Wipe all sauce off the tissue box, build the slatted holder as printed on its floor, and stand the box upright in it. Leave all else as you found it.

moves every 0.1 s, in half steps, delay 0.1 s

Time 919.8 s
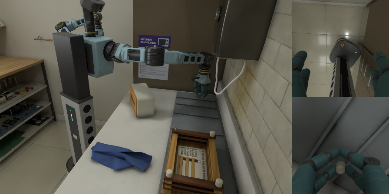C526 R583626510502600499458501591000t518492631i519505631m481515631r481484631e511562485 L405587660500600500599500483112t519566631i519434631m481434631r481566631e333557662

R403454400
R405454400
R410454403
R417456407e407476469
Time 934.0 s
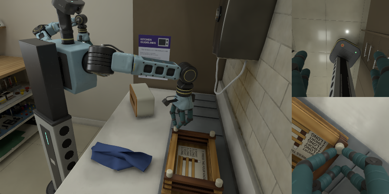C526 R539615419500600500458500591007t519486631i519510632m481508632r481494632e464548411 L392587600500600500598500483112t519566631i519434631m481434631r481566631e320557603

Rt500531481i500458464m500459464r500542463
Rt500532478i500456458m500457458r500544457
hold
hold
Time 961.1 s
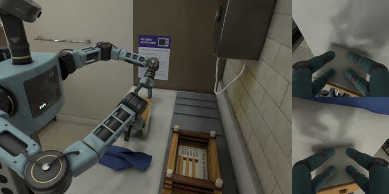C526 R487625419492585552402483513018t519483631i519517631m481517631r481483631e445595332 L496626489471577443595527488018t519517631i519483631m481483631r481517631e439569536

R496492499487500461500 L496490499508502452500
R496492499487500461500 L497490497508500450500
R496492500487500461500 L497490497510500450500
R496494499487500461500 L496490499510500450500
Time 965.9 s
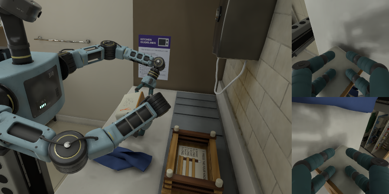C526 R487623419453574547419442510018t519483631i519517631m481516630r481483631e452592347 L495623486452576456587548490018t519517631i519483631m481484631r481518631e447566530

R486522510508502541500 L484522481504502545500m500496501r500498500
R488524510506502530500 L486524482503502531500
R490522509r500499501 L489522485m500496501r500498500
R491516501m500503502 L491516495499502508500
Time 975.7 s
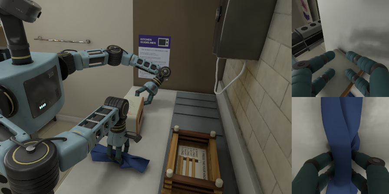C526 R477638392500600500465500406004t519495632i519515633m481510632r481489632e444580323 L493629489435563458572568491018t519517631i519483631m481482632r481517631e456572521

Rt500524485i500463478m500468479r500533479
Rm500469480
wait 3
R498476499
R497448501
R499418504
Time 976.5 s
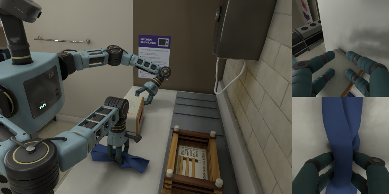C526 R477637392500600500465500406002t519496632i519514633m481509631r481491632e444579323 L493629489435563458572568491018t519517631i519483631m481482632r481517631e456572521

R499398504
R498386506
R500382506
R498382510
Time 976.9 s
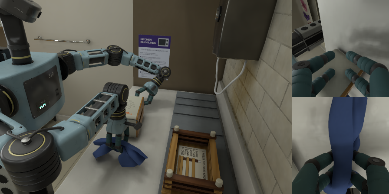C526 R478622393500600500465500406002t519496632i519514632m481509631r481491632e445573323 L493629489435563458572568491018t519517631i519483631m481482632r481517631e456572521

R499384519e513438528
R498390540500496500500e515422544
R499402564500490500500e521424564
R499424592500482500500
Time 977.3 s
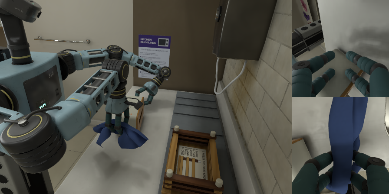C526 R478604396500600500466500406002t519496632i519514632m481509631r481491632e447564327 L493628489435563458572568491018t519517631i519483631m481482632r481517631e456572521

R501448616500476500500
R500470629500472500500
R500486629501472498500
R501502616503478499500
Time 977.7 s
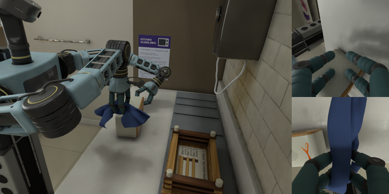C526 R478594412500600499477499403002t519496632i519514633m481509631r481491632e452555343 L493629489435563458572568491018t519517631i519483631m481482632r481517631e456572521

R502514597503484499500
R503524576
R501528558
R501522537
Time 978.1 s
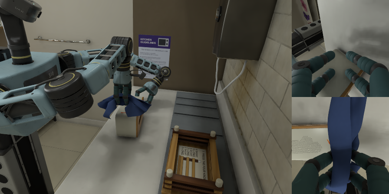C526 R479595430499600499487499401002t519496632i519514633m481509631r481491632e454555359 L493629489435563458572568491018t519517631i519483631m481482632r481517631e456572521

hold
hold
hold
hold
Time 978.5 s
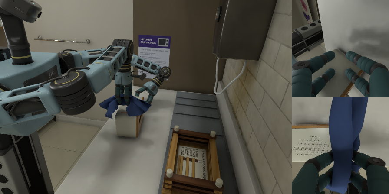C526 R479598435500600500487500401002t519496632i519514633m481509631r481491632e454556363 L493629489435563458572568491018t519517631i519483631m481482632r481517631e456572521

hold
R497520497
R497538497500498500500
R498550495
R498550495
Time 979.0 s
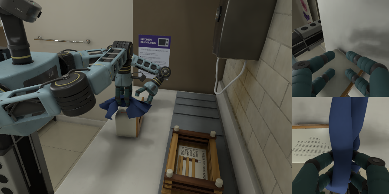C526 R479600435500600500487500401002t519496632i519514633m481509631r481491632e454557363 L493629489435563458572568491018t519517631i519483631m481482632r481517631e456572521

R499544497501498498500
R498536499
R499524513
R500512528
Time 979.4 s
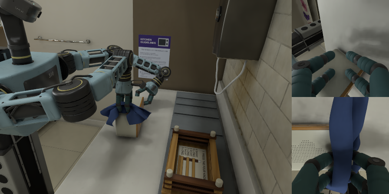C526 R480608434500600500488500401002t519496632i519514633m481509631r481491632e455561362 L493629489435563458572568491018t519517631i519483631m481482632r481517631e456572521

R502504539
R501502543
R501502532
hold
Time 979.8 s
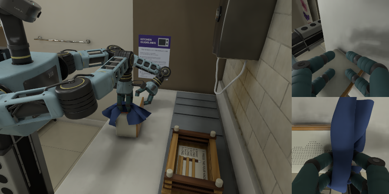C526 R480609439500600500489500401002t519496632i519514632m481509631r481491632e455561367 L493628489435563458572568491018t519517631i519483631m481482632r481517631e456572521

hold
hold
hold
hold
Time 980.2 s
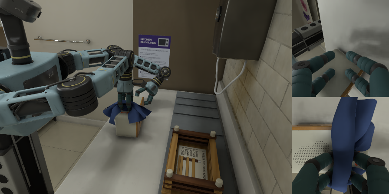C526 R480609442501600500488500401002t519496632i519514632m481509631r481491632e454561370 L493628489435563458572568491018t519517631i519483631m481482632r481517631e456572521

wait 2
R511502498500498500500
R522502493
R519502479
R509502460500498500500
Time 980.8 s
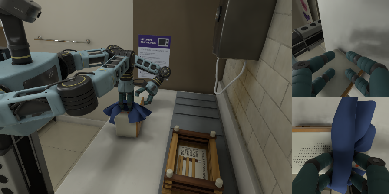C526 R482609442501600500489500401002t519496632i519514632m481509631r481491632e454561370 L493628489435563458572568491018t519517631i519483631m481482632r481517631e456572521

R499502446
R492500441
R482500457
R474500477
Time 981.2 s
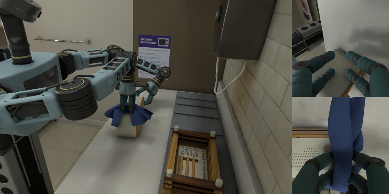C526 R483609435501600500490500401002t519496632i519514632m481509631r481491632e455561364 L493629489435563458572568491018t519517631i519483631m481482632r481517631e456572521

R477500509
R487502534
R496502550
R502502552
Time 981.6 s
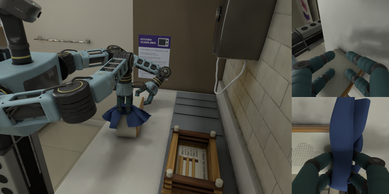C526 R480609435501600500490500401002t519496632i519514632m481509631r481491632e455561362 L493628489435563458572568491018t519517631i519483631m481482632r481517631e456572521

R512502537
R520500516
R516500487
R507502464
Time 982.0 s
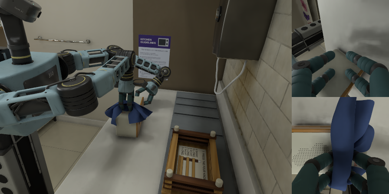C526 R482609441500600500490500401002t519496632i519514632m481509631r481491632e454561370 L493629489435563458572568491018t519517631i519483631m481482632r481517631e456572521

R498502448
R492500441 L497498497
R482500457
R474500477
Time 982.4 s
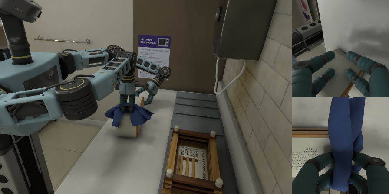C526 R483609435501600500490500401002t519496632i519514632m481509631r481491632e455561364 L493629489435563458572568491018t519517631i519483631m481482632r481517631e456572521

R477500509
R487502534
R496502550
R502502552
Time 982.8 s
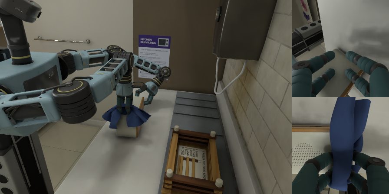C526 R480609435501600500490500401002t519496632i519514632m481509631r481491632e455561362 L493628488435563458572568491018t519517631i519483631m481482632r481517631e456572521

R509502538
R515502516
R511500487
R505500464
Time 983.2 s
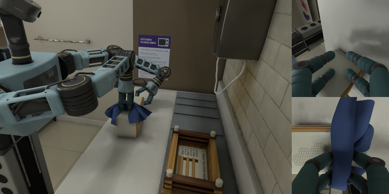C526 R481609441500600499490500401002t519496632i519514632m481509631r481491632e454561370 L493629489435563458572568491018t519517631i519483631m481482632r481517631e456572521

R498502448
R493500440
R491492434
R490482430
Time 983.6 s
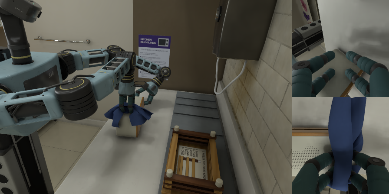C526 R482609435501600500490500401002t519496632i519514632m481509631r481491632e455561363 L493629489435563458572568491018t519517631i519483631m481482632r481517631e456572521

R493460422
R496442411499504502500
R502448394499508502500
R508466379499514502500
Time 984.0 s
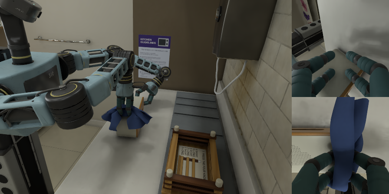C526 R482604423501600500489500401002t519496632i519514633m481509631r481491632e454559352 L493629489435563458572568491018t519517631i519483631m481482632r481517631e456572521

R511482376500516500500
R511492382500516500500
R509496405500512500500
R506498429499508502500
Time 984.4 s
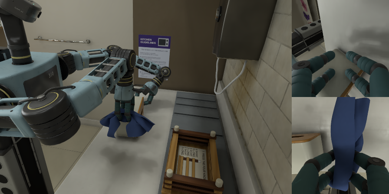C526 R483600405501600501481501402002t519496632i519514632m481509631r481491632e450559336 L493628488435563458572568491018t519517631i519483631m481482632r481517631e456572521

R503498458497506501500
hold
hold
hold
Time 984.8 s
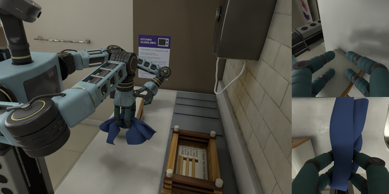C526 R484600396500600500477500403002t519496632i519514633m481509631r481491632e448560330 L493629489435563458572568491018t519517631i519483631m481482632r481517631e456572521

hold
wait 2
R499522497
R499548497
R501578498
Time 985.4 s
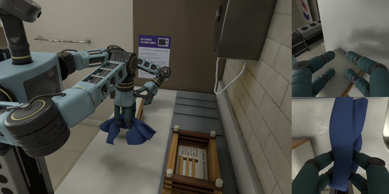C526 R485601396500600500477500403002t519496632i519514633m481509631r481491632e448560330 L493629489435563458572568491018t519517631i519483631m481482632r481517631e456572521

R501596498
R503604497
R501608496
R501608496
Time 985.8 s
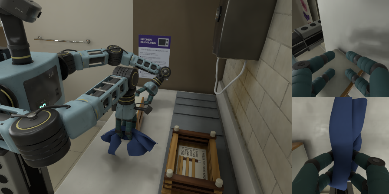C526 R485614396500600500477500403002t519496632i519514633m481509631r481491632e448566329 L493629489435563458572568491018t519517631i519483631m481482632r481517631e456572521

R501604498
R499586497
R499564497t500522486i500464479r500531480
R499538497t500511493i500475487m500481489r500520488
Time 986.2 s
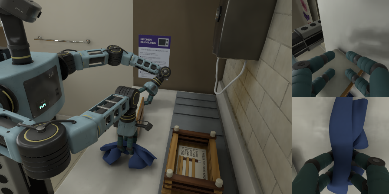C526 R486631396500600499477499403002t519496632i519514633m481509631r481491632e448573329 L493629489435563458572568491018t519517631i519483631m481482632r481517631e456572521

Rt500489499i500498497m500504498r500497498
Rt500474500i500516499m500521500r500480500
Rt500473500i500520499m500524500r500476500
Rt500481499i500519500m500520500
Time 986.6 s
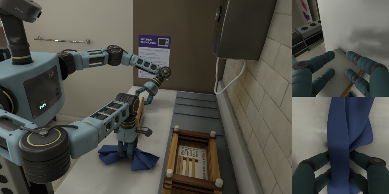C526 R486636396500600500477500403014t519485631i519515631m481514630r481486631e448576329 L493629489435563458572568491018t519517631i519483631m481482632r481517631e456572521

Rt500493500i500509500m500509500r500491500
Rt500499500i500503500
hold
hold
R498480499m500499500
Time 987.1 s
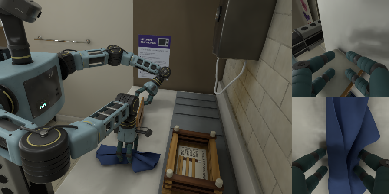C526 R486636396500600500477500403049t519467631i519532631m481533631r481467631e448576329 L493629489435563458572568491018t519517631i519483631m481482632r481517631e456572521

R498458499
R498438499
R496430499t500501500i500498500m500498500r500502500
R496444500500508506500t500505499i500493499m500493499r500507499
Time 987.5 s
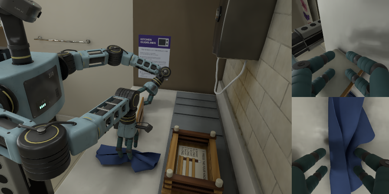C526 R486630396500600500477500403049t519468631i519532631m481532631r481467631e448574329 L493629489435563458572568491018t519517631i519483631m481482632r481517631e456572521

R495462502498518512500t500501500i500499500m500499500r500501500
R495478507497530518500t500506499i500491498m500491498r500509498
R494486510496536522500t500500501i500499500m500499500r500501500
R493488512494540526500t500501500i500501500m500501500r500499500
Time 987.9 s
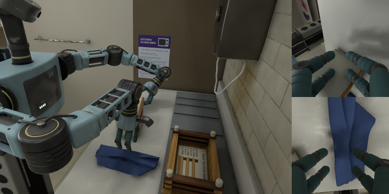C526 R486624396494600499467497406038t519472631i519527630m481526630r481473631e449571331 L493629489435563458572568491018t519517631i519483631m481482632r481517631e456572521

R493490512493542525500t500500501i500500501m500500501r500500501
R493490512493544525500t500501500i500501501m500501501r500499501
R493492512493544525500r500501500
R494494515494542526500t500505499i500494499m500494499r500507499
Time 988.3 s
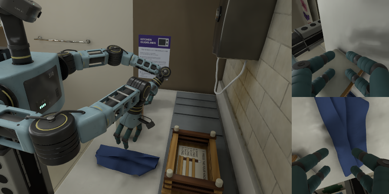C526 R485622399479598499447488416039t519472631i519527631m481527631r481473631e451571336 L493629489435563458572568491018t519517631i519483631m481482632r481517631e456572521

R494496515494542526500t500501500i500499500m500499500r500502500
R496498516494542526500t500505499i500492498m500492498r500508498
R496498516494542526500t499500500i500499500m500500501r500501500
R498500516494542526500t500504499i500494499m500495499r500506499
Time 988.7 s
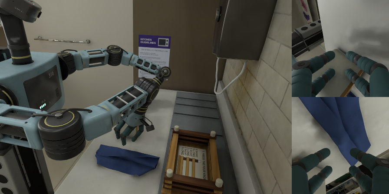C526 R484621401465594502432476431031t519476631i519523630m481523630r481478630e453572341 L493629489435563458572568491018t519517631i519483631m481482632r481517631e456572521

R498502516493544525500t500499501i500501501m500501501r500499501
R498504516493544525500t500503500i500495499m500495499r500505499
R497506518493542525500t500501501i500500501m500500501r500499501
R499506519494542526500t500504499i500494499m500494499r500506499
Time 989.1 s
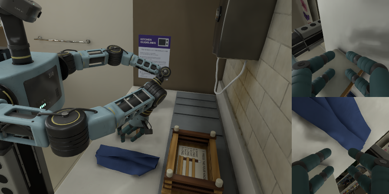C526 R484622405453588508422463450026t518478631i519520630m481520630r481481630e454574346 L493629489435563458572568491018t519517631i519483631m481482632r481517631e456572521

R498508521494542526500t501500500i500501501m500501501r500499501
R501510520494544526500t500504499i500495499m500494499r500505499
R498512521494542526500t500499501i500501501m500501501r500499501
R501514520494544526500t500503500i500495499m500495499r500505499
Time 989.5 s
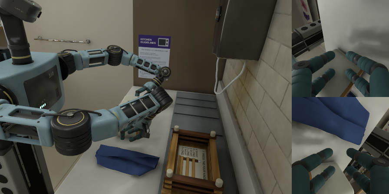C526 R484623408444581518419450471021t519480630i519518630m481517631r481483630e455577349 L493629489435563458572568491018t519517631i519483631m481482632r481517631e456572521

R500516522494542526500i500501501m500501501r500499501
R502516522493544525500t500504499i500494499m500494499r500505499
R502516522493542525500t499500500i500501500m500500501r500499500
R502518522493538523500t500500501i500501500m500501500r500498500
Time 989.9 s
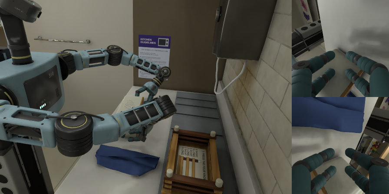C526 R484625412438573529422437493016t519483630i519515630m481515631r481485630e455580352 L493629489435563458572568491018t519517631i519483631m481482632r481517631e456572521

R501516520495532519500t500500501
R499510513498522512500
R498506506500514506500
hold
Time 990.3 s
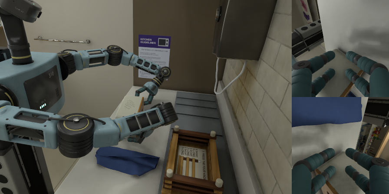C526 R485628416437567538429430507017t519483631i519517631m481517631r481483631e455583354 L493629489435563458572568491018t519517631i519483631m481482632r481517631e456572521

hold
R497498497500500500500
hold
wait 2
R497498503 L496498494
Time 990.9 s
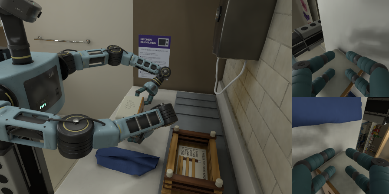C526 R485628416437567539430429508017t519483631i519517631m481517631r481483631e455583354 L493629489435563458572568491018t519517631i519483631m481482632r481517631e456572521

R496498509 L494500487501498498500
R498500516498500499500 L493500480
R498500521 L492498476
R498500521 L494498476
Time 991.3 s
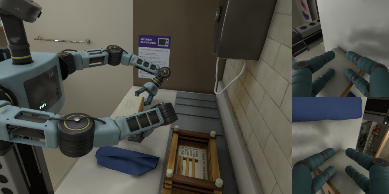C526 R485628418437567539430429508017t519483631i519517631m481517631r481483631e455583355 L493629487436564458573568491018t519517631i519483631m481482632r481517631e455572521

R499496519501500498500e500500523 L495496479e505492493
R499484513499500491500e501482503 L498484484499500491500
R499472513499500480500 L498472482498500482500
R498464510499502470500m500501501r500501501 L500464483494500470500
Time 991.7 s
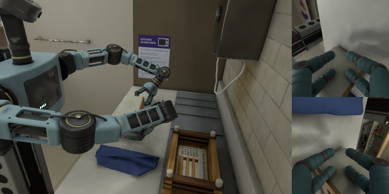C526 R486627419438569537428431509017t519483631i519517631m481516630r481482631e455583358 L493628485437565458574567492018t519517631i519483631m481484631r481518631e455570522

R498462512498502461500 L498464484493500461500m500499500
R498466512498502454500 L499468485492500454500
R497468514497500452500m500502501r500502500 L499472485493500452500r500497500
R497472514498500450500 L499476485491502450500m500498501
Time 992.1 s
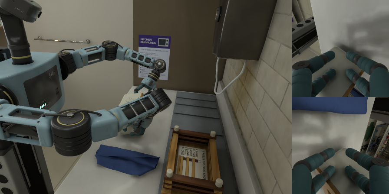C526 R487622419454582535415448511017t519483631i519517631m481516631r481482632e455577349 L494623485452576456586549491018t519517631i519483631m481484630r481519631e449566528

R497476514498500450500 L499478485491502450500m500498501
R495478513498500450500m500503502 L498480484491502450500m500498501
R495480513498500450500r500502500 L495482485491502450500
R493482512498500450500 L495484485493502450500r500498500
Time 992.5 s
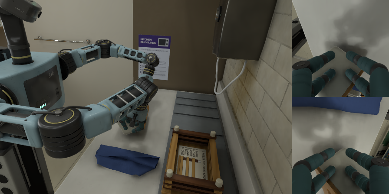C526 R487620419478592532405473512017t519483631i519517631m481517631r481483631e453570341 L495621485474585453596524489018t519517631i519483631m481483631r481517631e439566536

R493486512498500450500 L495486485493502450500
R493490512498500450500 L493490485493502452500m500499501r500498500
R493492512498500450500r500501499 L493494485491502451500
R491494514498500450500 L492498486491500451500
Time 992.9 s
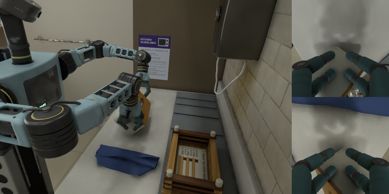C526 R487618419503596528401500512017t519483631i519517631m481518632r481484632e451565335 L496619485497587451599497488018t519517631i519483631m481482631r481517631e428569541

R491496514498500450500m500501500 L490500486491500450500m500500501
R489500513498500450500 L490502486493500450500
R489504513498500450500 L489504485493502450500
R487508512498498450500r500499500 L489508485493502450500r500499500
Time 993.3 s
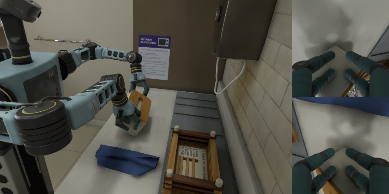C526 R487619419529592525404527512017t519483631i519517631m481518631r481484631e449561332 L496619486520583448594469488018t519517631i519483631m481482631r481516631e416573545

R486510514500498451500 L488512487491502451500e426532504
R486512514500498451500 L488514487491500451500m500501501
R486514514500498451500m500499500 L488516487491500451500
R486514514499498452500r500498501 L486516486493500452500r500501500
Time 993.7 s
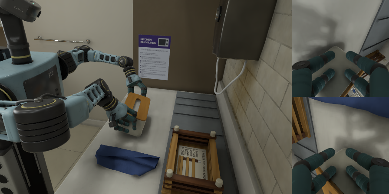C526 R486621419553582522415552510017t519483631i519517631m481518631r481484630e449559332 L495621486541573445583445489018t519517631i519483631m481482631r481516631e403577546

R486516514499498457500e514510531 L487518484495500457500
R488518515501498468500m500499500r500498501 L490520486494500470500m500502500
R491520512 L492522486496500481500
R493516502 L496518494
